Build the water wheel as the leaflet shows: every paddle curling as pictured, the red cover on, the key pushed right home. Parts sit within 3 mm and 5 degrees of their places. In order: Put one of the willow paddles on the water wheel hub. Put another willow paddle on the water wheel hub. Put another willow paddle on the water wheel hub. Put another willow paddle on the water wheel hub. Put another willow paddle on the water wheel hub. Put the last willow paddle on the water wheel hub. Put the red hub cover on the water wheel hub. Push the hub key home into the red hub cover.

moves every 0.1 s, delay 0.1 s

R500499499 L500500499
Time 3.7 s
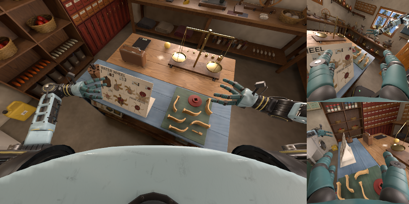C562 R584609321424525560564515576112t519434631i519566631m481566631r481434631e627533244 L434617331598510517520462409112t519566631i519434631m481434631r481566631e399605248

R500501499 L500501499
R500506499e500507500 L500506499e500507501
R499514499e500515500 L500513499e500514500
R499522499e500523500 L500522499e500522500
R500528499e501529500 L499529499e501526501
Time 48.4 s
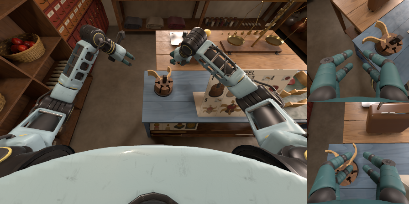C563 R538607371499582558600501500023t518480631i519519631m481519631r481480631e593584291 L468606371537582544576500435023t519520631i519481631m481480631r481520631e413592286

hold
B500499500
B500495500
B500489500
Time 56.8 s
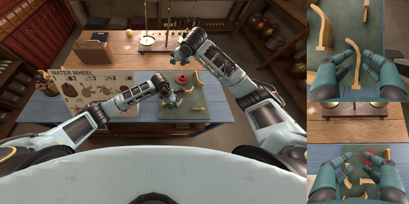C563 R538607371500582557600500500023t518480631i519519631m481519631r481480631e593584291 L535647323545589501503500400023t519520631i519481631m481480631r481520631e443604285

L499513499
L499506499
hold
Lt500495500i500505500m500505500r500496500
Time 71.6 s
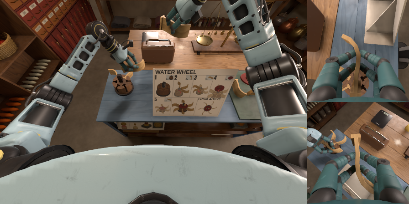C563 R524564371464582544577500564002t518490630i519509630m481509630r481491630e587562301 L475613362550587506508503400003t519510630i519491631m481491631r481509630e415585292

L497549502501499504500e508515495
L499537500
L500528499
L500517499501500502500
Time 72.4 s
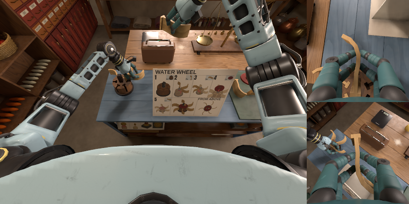C563 R524564371463582544577500564002t518490630i519509630m481509630r481491630e587562301 L473632364545589508508504400003t519510630i519491631m481491631r481509630e417590290

hold
hold
L501499498
R501499498
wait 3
R500500499 L500503499500499499500
L499506499
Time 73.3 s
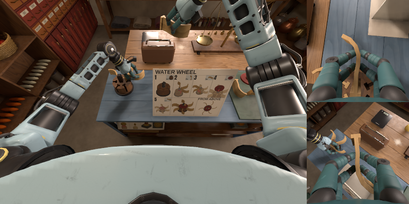C563 R524564371463582544577500564002t518490630i519509630m481509630r481491630e587562301 L474632364545589508508504400003t519510630i519491631m481491631r481509630e417590290

L499508499
L499508498
L500508498
L500507498
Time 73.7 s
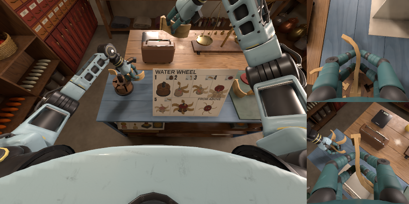C563 R524564371463582544577500564002t518490630i519509630m481509630r481491630e587562301 L473634364546589508509504401003t519510630i519491631m481491631r481509630e417591289

L500507499
L500507499
hold
hold
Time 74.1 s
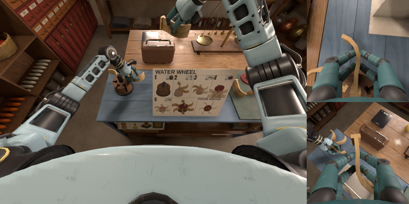C563 R524564371463582544577500564002t518490630i519509630m481509630r481491630e587562301 L473637364546589508509504401003t519510630i519491631m481491631r481509630e417592289

hold
hold
L500506499
L500514499
L500520499
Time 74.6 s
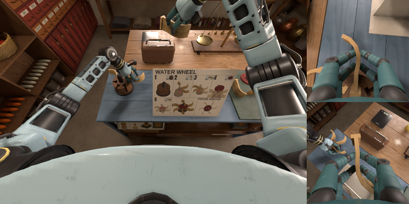C563 R524564371463582544577500564002t518490630i519509630m481509630r481491630e587562301 L473638364546589508509504401003t519510630i519491631m481491631r481509630e417592289

L500521499
L500518499t500479489m501534475
L500514498
L500509499
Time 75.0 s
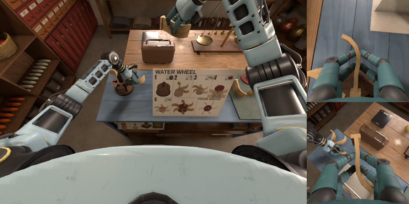C563 R524564371463582544577500564002t518490630i519509630m481509630r481491630e587562301 L473644364546589508509504400003t519510630i519491631m481491631r481509630e419594288

L500506499t499484492i500526485m500527483r500476485
Lt500494498i500509496m500510496r500491496
Lt500501500i500499500m500499500r500501500
Lt500503500i500497500m500497500r500503500
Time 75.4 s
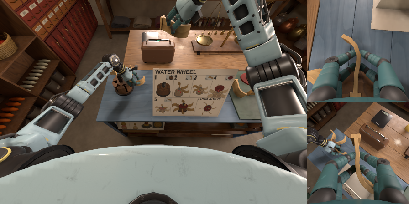C563 R524564371463582544577500564002t518490630i519509630m481509630r481491630e587562301 L473647364546589508509504401004t519511631i519490631m481490631r481510630e419594288

Lt500505500i500496500m500495500r500505500
Lt500508500i500492500m500492500r500509501
Lt500506500r500507501
hold
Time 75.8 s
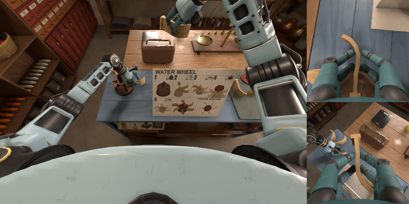C563 R524564371463582544577500564002t518490630i519509630m481509630r481491630e587562301 L473647364546589508509504401015t519516631i519485631m481485631r481515630e419594288

Li500498500
hold
hold
R498485497 L500485498
R493472495500501500500 L499471499500499500500
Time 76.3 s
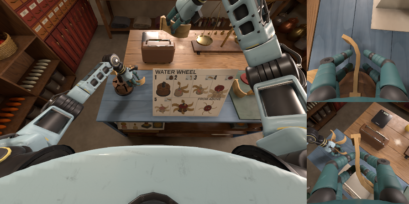C563 R524564371463582544577500564002t518490630i519509630m481509630r481491630e587562301 L473647364546589508509504401023t519520631i519480631m481480631r481519631e419594288

R478468488500502500500 L493455500500497499500
R462476481500503500500 L485448501500494498500e487489502
R451495476500504499500 L474446503499491497500
R447513474500504499500 L464448505499489496500
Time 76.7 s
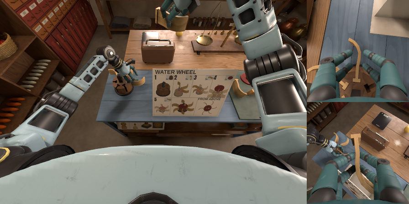C563 R516555368465582544578500562002t518490630i519509630m481509630r481491630e582557303 L471634364546588510513504401023t519520631i519480631m481480631r481519631e415592288

R448529474500504500500 L457452506499488496500
R450538475500503500500 L453454507499487496500
R453543476500503500500e479518502 L451457507499487496500
R455546476500503500500 L450458507499486495500
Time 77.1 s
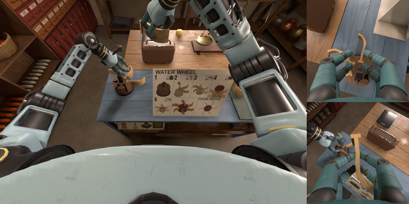C563 R499565360467583546581499558002t518490630i519509630m481509630r481491630e575560305 L457618367548586516527503404023t519520631i519480631m481480631r481519631e408587287

R457548477500503500500 L448461508500486495500
R459550478500503500500 L447467508500486495500
R461552479500503500500 L450482507501487496500
R462553480500503500500 L457497506501489497500
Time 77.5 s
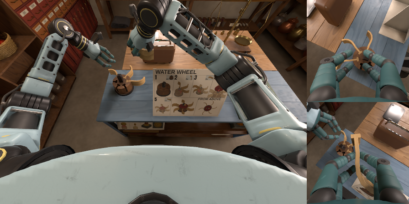C563 R485580353470583547583499555002t518490630i519509630m481509630r481491630e568567305 L440606370550583523542500409023t519520631i519480631m481480631r481519631e401582284

R464554482500503500500e477522494 L471504504501492498500
R466555482500503500500e477521493
R469557483500503500500t500518491i500467476m500467477e478521492
R472559484500504500500e478523490 L501500499
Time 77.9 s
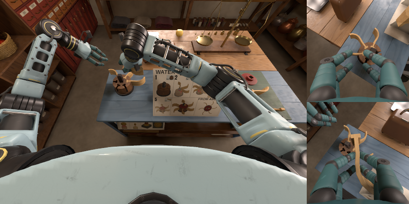C563 R473599348472583548585498552002t518490630i519509630m481509630r481491630e561575303 L431606372550582528550500413023t519520631i519480631m481480631r481519631e398581282

R475560486e479523489
R478560488500503500500e480523487
R483555490500503500500e484520488
R489548493
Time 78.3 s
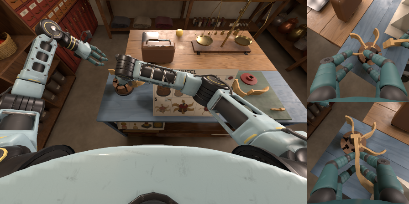C563 R464618344474583549587498549002t518490630i519508630m481509630r481491630e553582300 L431606372550582528550500413023t519520631i519480631m481480631r481519631e398581282

R494537495500502501500
R498528497
R500517499
hold
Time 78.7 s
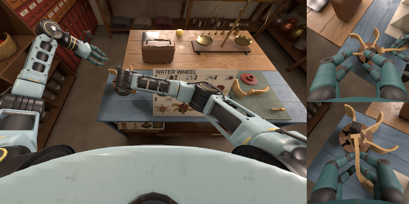C563 R462631342475583549588499547002t518490630i519508630m481509630r481491630e550587297 L431606372550582528550500413023t519520631i519480631m481480631r481519631e398581282

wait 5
R502499499
L502499499
R502499499
hold
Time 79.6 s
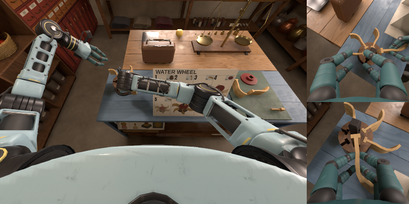C563 R462632342475583549588499547002t518490630i519508630m481509630r481491630e550588296 L431606372550582528550500413023t519520631i519480631m481480631r481519631e398581282

hold
hold
R501502499500501500500 L501499498
R501506499
R501508499
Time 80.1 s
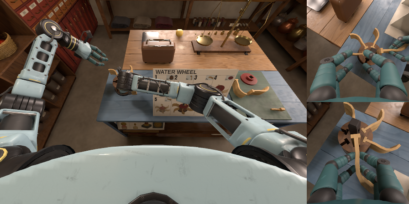C563 R462632343475583549589499546002t518490630i519508630m481509630r481491630e550588296 L431606372550582528550500413023t519520631i519480631m481480631r481519631e398581282

R501508499
R501507498
R501507498 L501499499
R501507499
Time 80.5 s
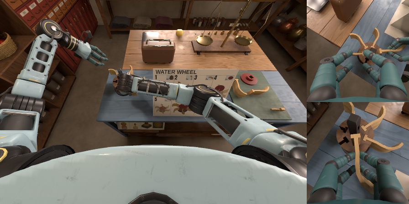C563 R462635342475583549589499546002t518490630i519508630m481509630r481491630e550589296 L431606372550582528550500413023t519520631i519480631m481480631r481519631e398581282

R501507499
hold
R501502499
hold
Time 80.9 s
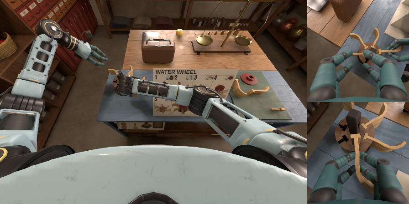C563 R462638342475583550589499546002t518490630i519508630m481509630r481491630e550590295 L431606372550582528550500413023t519520631i519480631m481480631r481519631e398581282

hold
hold
R501507499
R501514499
R501519499e497504497
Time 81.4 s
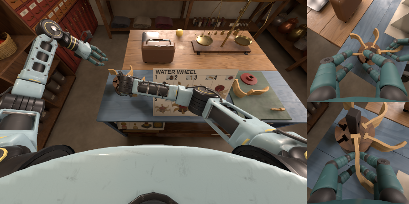C563 R462639343475583550589499546002t518490630i519508630m481509630r481491630e550590295 L431606372550582528550500413023t519520631i519480631m481480631r481519631e398581282

R501520499i500468478e497503497
R501517499
R501514499
R501510499
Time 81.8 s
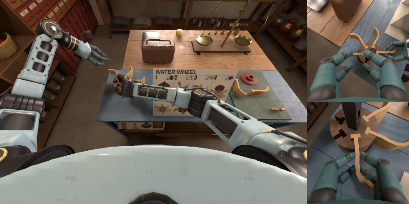C563 R462645343475583549589499546002t518490630i519508630m481509630r481491630e549592294 L431606372550582528550500413023t519520631i519480631m481480631r481519631e398581282

R501506499t500514494i500474485m500474485r500526485
R501503499t500505498i500491496m500491496r500509496
Rt500499500i500501500m500501500r500499500
Rt500497500i500503500m500503500r500497500
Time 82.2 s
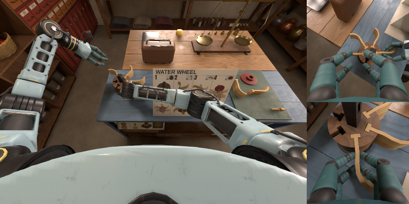C563 R462648343475583550589499546004t518489630i519509631m481510631r481490631e549593293 L431606372550582528550500413023t519520631i519480631m481480631r481519631e398581282

Rt500495500i500505500m500505500r500495500
Rt500492500i500509500m500508500r500492500
Rt500494501
Rt500497501i500505500r500496500
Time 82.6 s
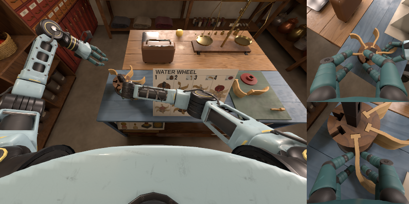C563 R462648343475583550589499546018t518482630i519516631m481516631r481483631e549593293 L431606372550582528550500413023t519520631i519480631m481480631r481519631e398581282

hold
hold
R501483499
R502467497
R508452489500498500500e516488511
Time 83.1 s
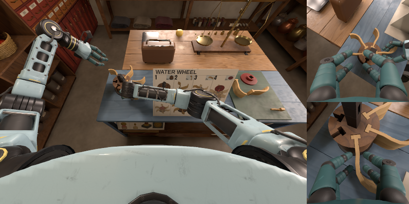C563 R462645343475583550589499546022t518481631i519519631m481519631r481481631e549592293 L431606372550582528550500413023t519520631i519480631m481480631r481519631e398581282

R516448478500495501500e526489512
R526452465500492501500e538492510
R534458455500491501500e544496505
R538464448500490500500e546498501
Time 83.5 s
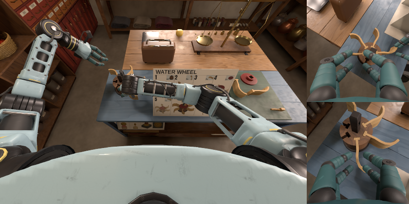C563 R467630335471583548586500551022t518481631i519519631m481520631r481481631e557589296 L431606372550582528550500413023t519520631i519480631m481480631r481519631e398581282

R539468445501490500500e544498498
R538472446500490500500e541498496
R535476451500491500500e535497496
R525484465500493499500
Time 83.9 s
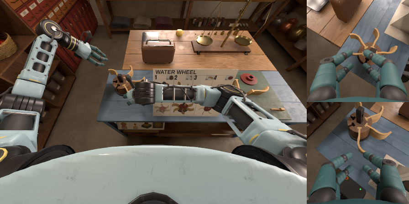C563 R479619318465582546580500560022t518481631i519519631m481520631r481481631e571589296 L431607372550582528550500413023t519520631i519480631m481480631r481519631e398581282

hold
hold
hold
hold
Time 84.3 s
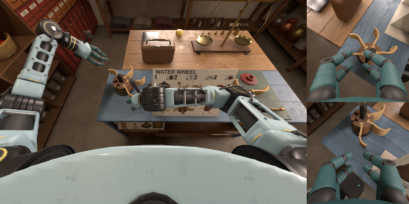C563 R483616312463582544577500564022t518481631i519519631m481520631r481481631e577588296 L431606372550582528550500413023t519520631i519480631m481480631r481519631e398581282

hold
B500498500
B500493500
B500486500
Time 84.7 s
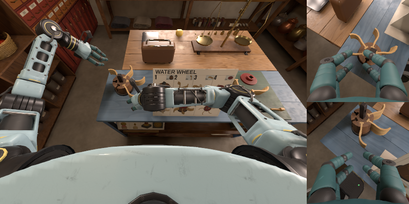C563 R483616312464582544577500564022t518481631i519519631m481520631r481481631e577588296 L431606372550582528550500413023t519520631i519480631m481480631r481519631e398581282

B500479500
B500471500
B500464500
B500457500
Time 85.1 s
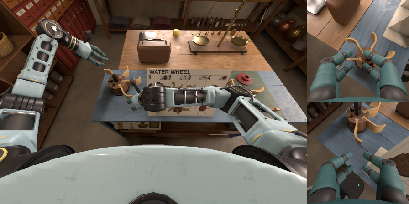C563 R484616312464582544577500564022t518481631i519519631m481520631r481481631e576588296 L432606372550582528550500413023t519520631i519480631m481480631r481519631e397581282

B500451499
B501445499
B501440499
B500435500
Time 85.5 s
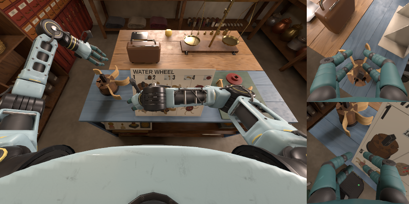C562 R484616312464582544577500564022t518481631i519519631m481520631r481481631e575588296 L431606372550582529550500413023t519520631i519480631m481480631r481519631e396581282

B500432500
B500429499
B500427499
B500425499
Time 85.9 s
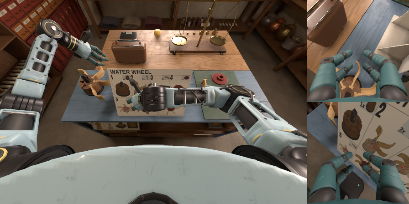C563 R484616312464582544577500564022t518481631i519519631m481520631r481481631e574588296 L431606372550582529550500413023t519520631i519480631m481480631r481519631e395581282

B501424499
B501424499
B500426500
B500428500
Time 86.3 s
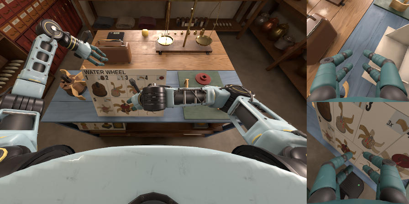C563 R483616312464582544577500564022t518481631i519519631m481520631r481481631e573588296 L431606372550582528550500413023t519520631i519480631m481480631r481519631e394581282

R500499498 B500430500
B501432499
B500436499
B500442499
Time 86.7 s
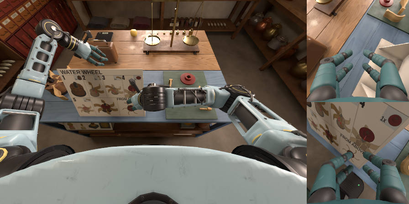C562 R483616312464582544577500564022t518481631i519519631m481520631r481481631e574588296 L431606372550582529550500413023t519520631i519480631m481480631r481519631e395581282

B500447500
R499500498500500500500 B501453500
R499500499 B500459500
B500466499
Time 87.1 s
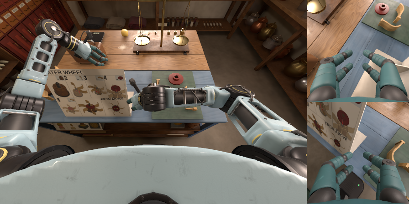C562 R483616312463582544577500564022t518481631i519519631m481520631r481481631e574588296 L431606372550582529550500413023t519520631i519480631m481480631r481519631e395581282

B500472500
B500480500
B500488500
hold
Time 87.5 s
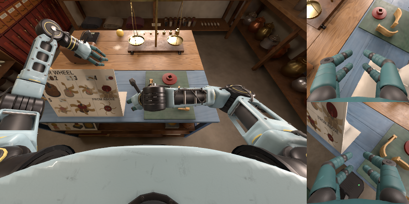C563 R483616311463582544577500564022t518481631i519519631m481520631r481481631e576588296 L430606372550582528550500413023t519520631i519480631m481480631r481519631e396581282

hold
hold
hold
hold
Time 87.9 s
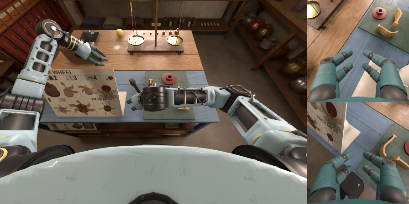C563 R484616311464582544577500564022t518481631i519519631m481520631r481481631e578588295 L431606372550582528550500413023t519520631i519480631m481480631r481519631e399581282

R503500501500499500500
R507501512500495500500
R513504526500490500500
R523507541500485500500
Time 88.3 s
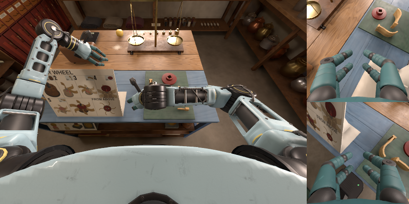C563 R484616313463582543575500566022t518481631i519519631m481520631r481481631e578588296 L431606372550582528550500413023t519520631i519480631m481480631r481519631e398581282

R532509550500481501500
R540511553500478501500e546481488
R545512551501477501500
R550513547501477501500
